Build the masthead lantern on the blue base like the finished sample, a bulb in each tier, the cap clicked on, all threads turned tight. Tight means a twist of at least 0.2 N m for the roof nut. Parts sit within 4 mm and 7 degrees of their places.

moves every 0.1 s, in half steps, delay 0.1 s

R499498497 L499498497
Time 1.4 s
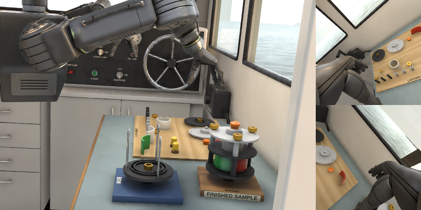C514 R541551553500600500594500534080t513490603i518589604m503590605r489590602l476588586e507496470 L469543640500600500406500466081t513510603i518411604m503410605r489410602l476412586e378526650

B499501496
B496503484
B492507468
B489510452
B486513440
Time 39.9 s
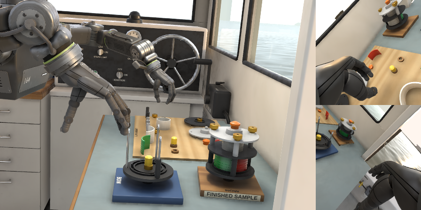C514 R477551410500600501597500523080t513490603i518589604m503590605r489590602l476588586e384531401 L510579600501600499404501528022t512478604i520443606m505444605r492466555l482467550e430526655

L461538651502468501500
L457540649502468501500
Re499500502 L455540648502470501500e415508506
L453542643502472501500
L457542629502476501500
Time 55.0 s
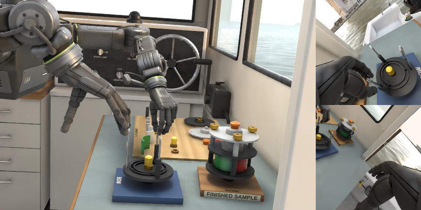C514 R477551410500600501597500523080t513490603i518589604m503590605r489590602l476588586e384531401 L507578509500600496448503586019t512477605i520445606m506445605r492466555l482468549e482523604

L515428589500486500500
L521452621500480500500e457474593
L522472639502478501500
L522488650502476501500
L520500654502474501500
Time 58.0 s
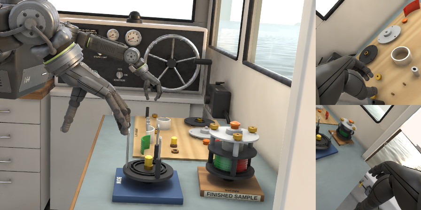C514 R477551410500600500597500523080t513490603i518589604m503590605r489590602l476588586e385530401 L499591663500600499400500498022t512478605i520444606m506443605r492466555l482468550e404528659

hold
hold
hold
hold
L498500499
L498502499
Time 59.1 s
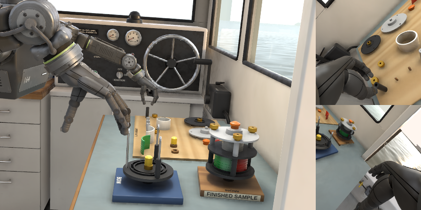C514 R477551410500600500597500523080t513490603i518589604m503590605r489590602l476588586e385530401 L496599671500600500400500494021t512478605i520444606m506443605r492466555l482468550e405528659

L496534500i500507500m500505500
L498524499t500494500i500508499m500505500
L498512499t500494499i500508499m500505500
Lt500499499i500502499m500505500
Lt500494498i500502499m500502499
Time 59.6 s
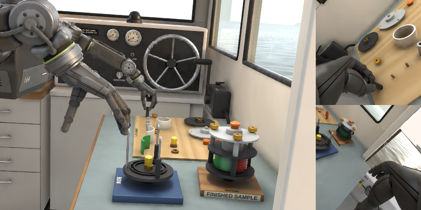C514 R477551410500600500597500523080t513490603i518589604m503590605r489590602l476588586e385530401 L496604670500600500400500494007t512472605i520453606m506450606r492466555l482468550e407528659

Lt501489497i499503499m499503498r500500498l501499498
Lt501490497i499503499m499501498
Lt501493498i499502499r500500497
Li499503499m500504498l500500498
Lr500500498l500500498
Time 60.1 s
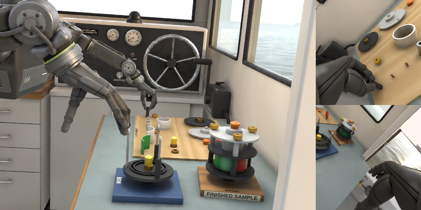C514 R477551410500600500597500523080t513490603i518589604m503590605r489590602l476588586e385530401 L496604670500600500400500494006t513470604i520453605m505449605r492466553l482467548e407528659

Lr500500498
L498500499r500500498l500499498
L499502497
Lt500493498r500499498
hold
Ll500500499
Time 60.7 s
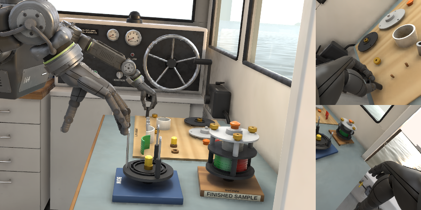C514 R477551410500600500597500523080t513490603i518589604m503590605r489590602l476588586e385530401 L496604670500600500400500494006t513470604i520454606m505449605r492466550l482466545e407528659

hold
Lr500499499
hold
L497488501
L497464501e481504499
L500446489501502498500
L505436467501508498500
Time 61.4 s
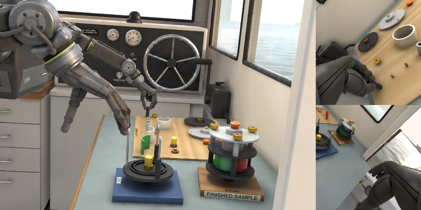C514 R477551410500600500597500523080t513490603i518589604m503590605r489590602l476588586e385530401 L496603670500600500400500494006t513470604i520454606m505449605r492464548l482466544e407528659

L512436436501516498500
L518440399500526500500
L523444373500534500500
L523450356500538500500
L522452349500542500500
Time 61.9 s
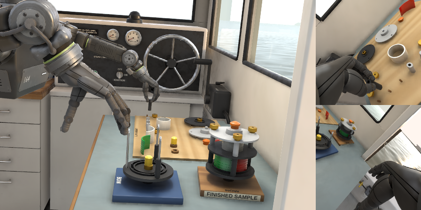C514 R477551410500600500597500523080t513490603i518589604m503590605r489590602l476588586e385530401 L499592658500600500400500505006t513470604i520454606m505449605r492464548l482466544e404527659

L520456344500544500500
L516458342500546500500
L513460340497548501500
L510460342497548501500
L507462343497550501500
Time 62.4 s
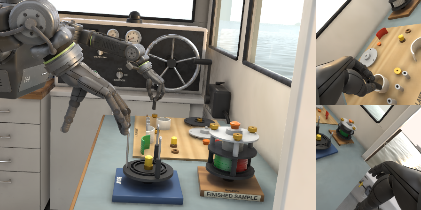C514 R477551410500600500597500523080t513490603i518589604m503590605r489590602l476588586e385530401 L503583626500600501406500535006t513470604i520454606m505449605r492464548l482466544e413526658

L504464341500550500500
L502464340500552500500
L497466341500552500500
Re501500498 L495466340498554499500e601486471
L493466341498554499500
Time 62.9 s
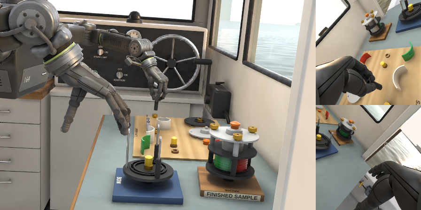C514 R477551410500600500597500523080t513490603i518589604m503590605r489590602l476588586e384530401 L504577599500600501421499561006t513470604i520454606m505449605r492464548l482466544e426525657

L490466342498554499500
L486468342500554500500
L482468341500552500500
L479470342498552499500e614478424
L478470341497552501500e611474416
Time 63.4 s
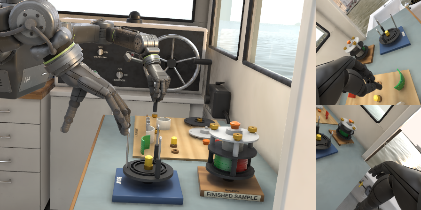C514 R477551410500600500597500523080t513490603i518589604m503590605r489590602l476588586e384530401 L503570566501600501450499586006t513470604i520454606m505449605r492464548l482466544e451521646

L475472342497552501500
L471472342499550502500
L468474343500548500500
L463474344498548499500e589486381
L462478343498546499500e581484369
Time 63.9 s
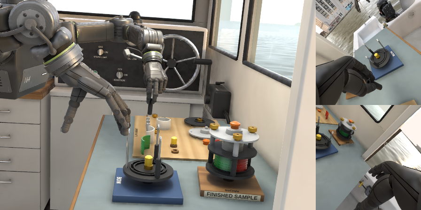C514 R477551410500600500597500523080t513490603i518589604m503590605r489590602l476588586e384531401 L498565536500600501480499598006t513470604i520454606m505449605r492464548l482466544e470517626

L459478344498544499500
L456482345498542499500t499493498i499504498m500505498
L453486348498540499500
L456494362498536499500
L461506386497528501500i500502499e526508385
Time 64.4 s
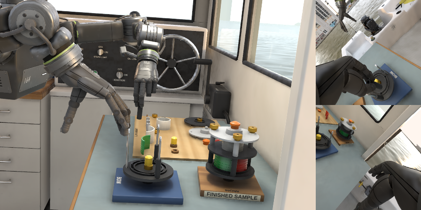C514 R477551410500600500597500523080t513490603i518589604m503590605r489590602l476588586e384531401 L492562510500600501506499600006t512470604i520455605m505449605r492464548l482466544e481516605

L470510420497520501500e515506417
L482508456e507506451
L491504481
Lt501495499i499501500m500504499
Lr500500501
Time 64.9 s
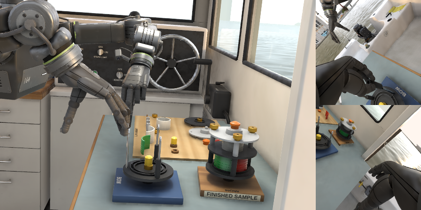C514 R477551410500600501597500523080t513490603i518589604m503590605r489590602l476588586e384531401 L486563494500600501520499598006t511470604i520455605m505449605r492464548l482466544e484517590

Lr500501501l500500501
Lm500504498
hold
hold
L498498506
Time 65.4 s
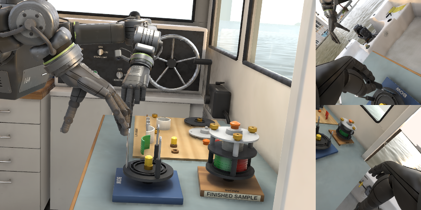C514 R477551410500600501597500523080t513490603i518589604m503590605r489590602l476588586e384531401 L486563493500600500520500598006t512470605i520454605m505449605r492465549l482466545e484517589

hold
hold
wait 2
L498498504501500498500
L497498503502500494500
L497500503501500492500
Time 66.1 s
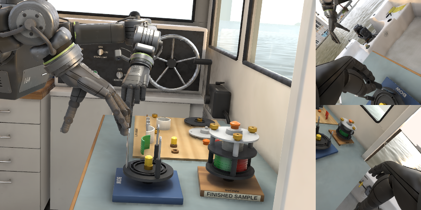C514 R477551410500600501597500523080t513490603i518589604m503590605r489590602l476588586e384531401 L486563494500600500520499598006t512470605i520454605m505449605r492465549l482466545e484517590

L497502503
L497506503502498496500
L498510504501496498500
L497512503500492500500
L497514503500490500500
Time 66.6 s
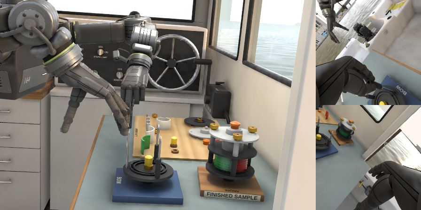C514 R477551410500600501597500523080t513490603i518589604m503590605r489590602l476588586e384531401 L486564494503600501519498598006t512470605i520454605m505449605r492465549l482466545e484516590

L497514503500484500500
L497514501500476500500
L497514501500468500500
L497514501498462499500
L497510501498466499500
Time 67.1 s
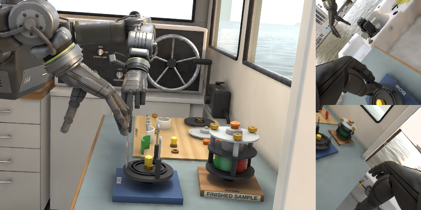C514 R477551410500600501597500523080t513490603i518589604m503590605r489590602l476588586e384531401 L486567494503600502505498600006t512470605i520454605m505449605r492465549l482466545e484514590

L499506502498476499500
hold
hold
hold
Lt501494498i500501500r500500501
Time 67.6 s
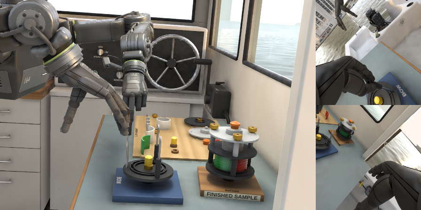C514 R477551410500600501597500523080t513490603i518589604m503590605r489590602l476588586e384531401 L486568494503600502492498600006t512470605i520454605m505449605r492465549l482466545e484513590

hold
L497510503e500498494
L497532503
L497554503
L498572504
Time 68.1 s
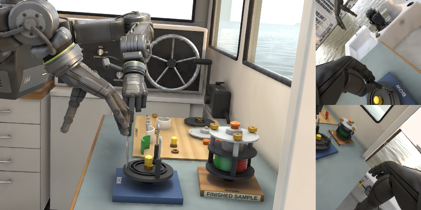C514 R477551410500600501597500523080t513490603i518589604m503590605r489590602l476588586e384531401 L486570494503600502492498600006t513470604i520454606m505449605r492465550l482466545e484513590

L498580504
L498584504
L497578503
L497566503
L497550503
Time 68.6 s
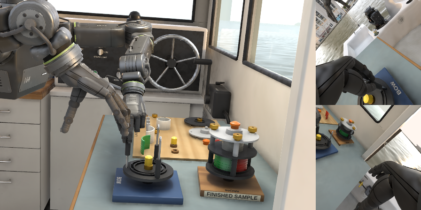C514 R477551410500600501597500523080t513490603i518589604m503590605r489590602l476588586e384531401 L486584494503600502492498600006t513470604i520454606m505449605r492465550l482466545e484521589

L499536502e502516490
L497524501
hold
hold
L498502504
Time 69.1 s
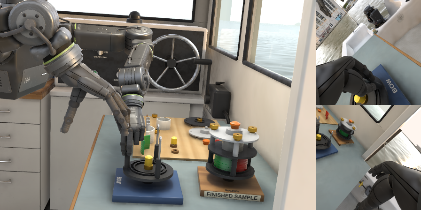C514 R477551410500600501597500523080t513490603i518589604m503590605r489590602l476588586e384531401 L486592494503600502492498600006t513470604i520454606m505449605r492465550l482466545e485525588

L498500504
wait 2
Lt500498499m500502499
Lt500501500i500501500m500501500
Li500499500m500499500
Lt500501500i500498500m500498500
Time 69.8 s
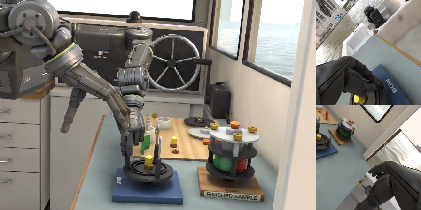C514 R477551410500600501597500523080t513490603i518589604m503590605r489590602l476588586e384531401 L486592494503600502492498600007t513471605i520454606m505449605r492465550l482466545e485525588

Lt500502500i500497500m500497500
Lt500503500i500496500m500497500
Lt500505500i500491500m500495500r500500502l500500501
Li500493500m500498500l500501503
Li500496500m499500500
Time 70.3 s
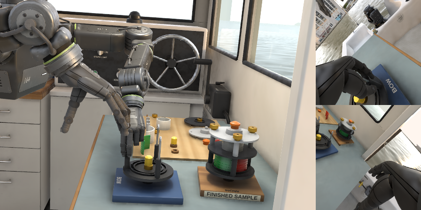C514 R477551410500600501597500523080t513490603i518589604m503590605r489590602l476588586e384531401 L486592494503600502492498600017t512475605i520447606m506444605r492465551l482466546e485525588

Lt500501500m500502500r500500502l501501503
L497484501m500501500
L497462501
L499432502r500500501l500500501
L497406503r500500501l500500501
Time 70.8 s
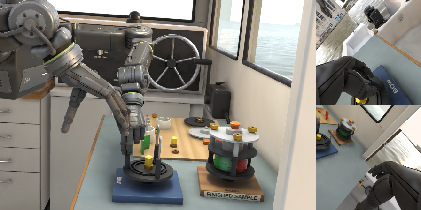C514 R477551410500600501597500523080t513490603i518589604m503590605r489590602l476588586e384531401 L486589494503600502492498600019t512477605i520445606m505445605r492465554l482467549e485524588

L498396506
L499400508500498500500r500501501
L502420527500494500500t500499500m500501500e491452527
L508446558500486500500
L514472590499478502500
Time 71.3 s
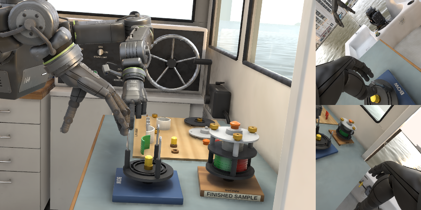C514 R477551410500600501597500523080t513490603i518589604m503590605r489590602l476588586e384531401 L487572495503600502491498600019t512476605i520445606m505445605r492466555l482467550e484515591

L519494621499470502500
L522508639499464502500
L523520646499460502500e452508630
L524526649501458503500e444510624
L524530649501456503500
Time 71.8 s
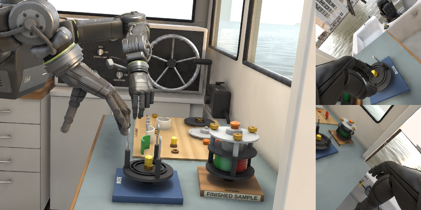C514 R477551410500600501597500523080t513490603i518589604m503590605r489590602l476588586e384531401 L491572521502600501468499595018t512476605i520445606m505446605r492466555l482467550e476513616

L523534648501454503500
L523538648499454502500
L523542648500454500500
L523544648500454500500
L523546646500454500500e409526583
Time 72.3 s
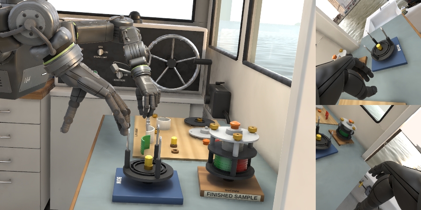C514 R477551410500600501597500523080t513490603i518589604m503590605r489590602l476588586e384531401 L496578545501600501444499583018t512476605i520445606m505446605r492466555l482467550e465518633

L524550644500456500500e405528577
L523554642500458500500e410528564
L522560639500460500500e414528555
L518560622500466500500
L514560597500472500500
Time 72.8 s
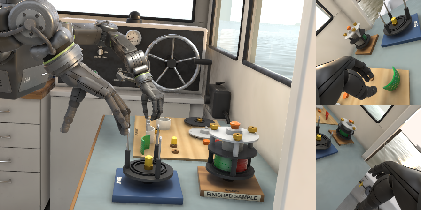C514 R477551410500600501597500523080t513490603i518589604m503590605r489590602l476588586e384531401 L501589574500600500422500562018t512476605i520445606m505446605r492466555l482467550e444525650

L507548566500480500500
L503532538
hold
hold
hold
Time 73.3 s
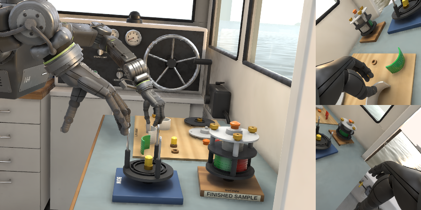C514 R477551410500600500597500523080t513490603i518589604m503590605r489590602l476588586e384530401 L502596582500600500417500555018t512476605i520445606m505446605r492466555l482467550e440526652

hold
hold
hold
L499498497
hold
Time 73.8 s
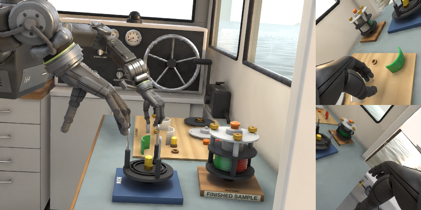C514 R477551410500600500597500523080t513490603i518589604m503590605r489590602l476588586e384530401 L502596583500600500417500555018t512476605i520445606m505446605r492466555l482467550e440527652

hold
hold
hold
L507488503500496500500
L518480508500490500500
L541478515500480500500
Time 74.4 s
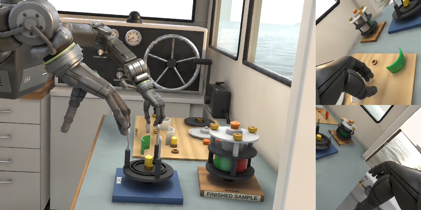C514 R477551410500600500597500523080t513490603i518589604m503590605r489590602l476588586e384530401 L503595582500600500416500555018t512476605i520445606m505446605r492466555l482467550e440526652

L562484522500468500500
L580494527500460500500
L586502527498456499500
L579514524499460497500
L565520521499466497500
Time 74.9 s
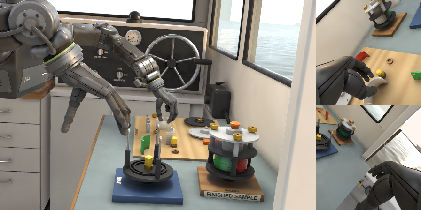C514 R477551410500600500597500523080t513490603i518589604m503590605r489590602l476588586e384530401 L517594587499600500406500533018t512476605i520445606m505446605r492466555l482467550e447526648

L540518514501478498500
L520510508
hold
hold
hold
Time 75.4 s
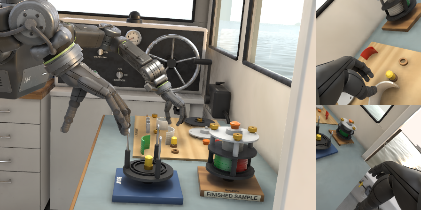C514 R477551410500600500597500523080t513490603i518589604m503590605r489590602l476588586e384531401 L522596588500600500403500524018t512476605i520445606m505446605r492466555l482467550e450527646

L500518500500502500500e509498495
L501534498500504500500
L501544498
L498544499t500497500i500504500m500503500
L498540499t500495500i500506500m500505500
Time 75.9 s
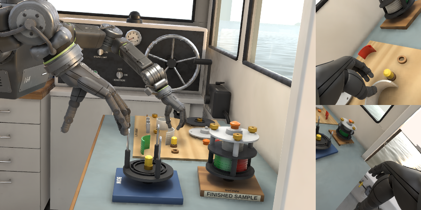C514 R477551410500600500597500523080t513490603i518589604m503590605r489590602l476588586e384531401 L523601588500600500403500526017t512475605i520445606m505446605r492466555l482467550e452528645

L497534501t500495500i500506500m500505500
L497524501t500495500i500506500m500505500
Lt500495500i500506500m500505500
Lt500495500i500507500m500505500
Lt500495500m500505500
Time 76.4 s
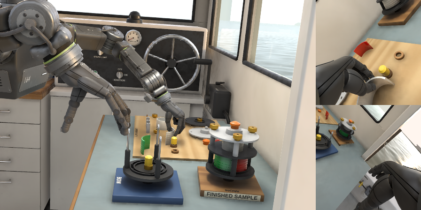C514 R477551410500600500597500523080t513490603i518589604m503590605r489590602l476588586e384531401 L522606588500600500403500526002t513469605i520454606m505454606r492466555l482467550e453530644

Lt500498499i499503499m500501499
Lt501493497i499504498m500502498r500500499l500500499
Lt501488495i498505497m499504497r500500497l500500498
Ll501500498
L498494499l501500498
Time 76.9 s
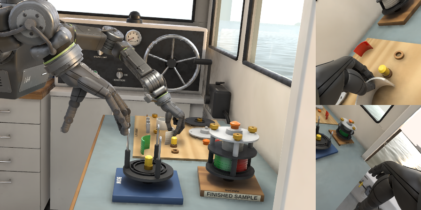C514 R477551410500600500597500523080t513490603i518589604m503590605r489590602l476588586e384531401 L522606588500600500403500526000t512467604i520456605m505455605r492466553l482467548e453530644

L500472496t502490497m500505498r500500498l501500498
L503444488i499506498r500500498
L513416464500498500500
L520398437500494500500r500500498l500500498
L527394409500492500500e553460455
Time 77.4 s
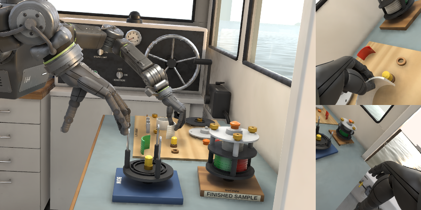C514 R477551410500600500597500523080t513490603i518589604m503590605r489590602l476588586e384531401 L524598585500600500403500525000t512467604i520456605m505455605r492466551l483467546e453528644

L528396391500492500500e569456440
L529402380500492500500r499499498l500499498
L524410371500492500500
L517416366501490498500
L512420362501490498500e574462396
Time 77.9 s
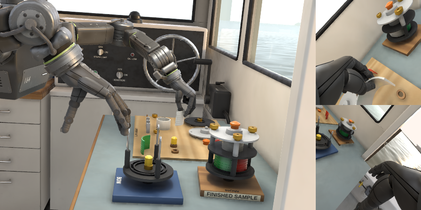C514 R477551410500600500597500523080t513490603i518589604m503590605r489590602l476588586e384531401 L529580564500600500402500520000t512467604i521456605m505455605r492466548l482466544e464521634

L503426358499490497500e569462388
L497430358499490497500r500499499l500499499e559458384
L485436355498490499500e552450376
L479438354498490499500e539428367
L468444354500490500500e527418357
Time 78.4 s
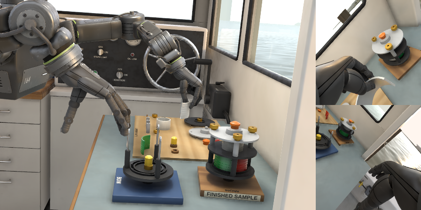C514 R477551410500600500597500523080t513490603i518589604m503590605r489590602l476588586e384531401 L529565535500600500401500513000t512467604i521456605m505455605r492465547l482465543e479511609

L459450355501490498500e512410351
L449458357501490498500e497412347
L442468359501490498500e489430350
L435486365499492497500e489460356
L431504374498492499500e485478366
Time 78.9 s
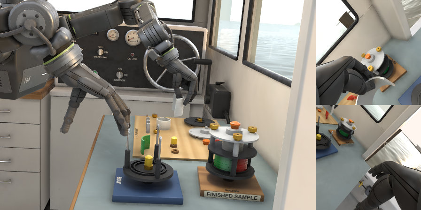C514 R477551410500600500597500523080t513490603i518589604m503590605r489590602l476588586e384531401 L522558510501600501400501507000t512467604i521456605m505455605r492465547l482465543e480497586

L440526399498494499500e482490386
L457540432e488502415
L474536463e492506447
Le497508471
L493510497
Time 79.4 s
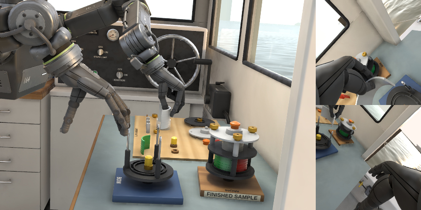C514 R477551410500600501597500523080t513490603i518589604m503590605r489590602l476588586e384531401 L513563493501600501400501503000t512467604i521456605m505455605r492465547l482465543e477495567

hold
hold
L497498501500498500500
hold
hold
L498498504500500500500
